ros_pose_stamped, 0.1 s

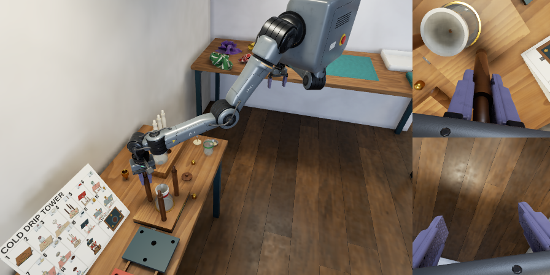R 329 -380 910, 0 0 -100, 58 82 0, 94. L 304 724 891, 0 0 -100, 42 91 0, 23. Base. Camera -439 1129 1763, 54 -57 -62, -73 -68 -1
right_pose: {position: {x: 0.3294, y: -0.3798, z: 0.9102}, orientation: {x: -0.302, y: -0.953, z: -0.002, w: 0.001}}
right_gripper: {position: 0.0940}
left_pose: {position: {x: 0.3041, y: 0.7241, z: 0.8910}, orientation: {x: -0.216, y: -0.976, z: 0.000, w: 0.001}}
left_gripper: {position: 0.0225}
base: {forward: 0.0000, left: 0.0000, turn_left: 0.000}

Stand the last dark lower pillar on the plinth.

right_pose: {position: {x: 0.3298, y: -0.3795, z: 0.9104}, orientation: {x: -0.302, y: -0.953, z: -0.002, w: 0.001}}
left_pose: {position: {x: 0.3044, y: 0.7243, z: 0.8870}, orientation: {x: -0.216, y: -0.976, z: 0.000, w: 0.000}}
left_gripper: {position: 0.0105}
base: {forward: -0.0001, left: -0.0001, turn_left: 0.000}
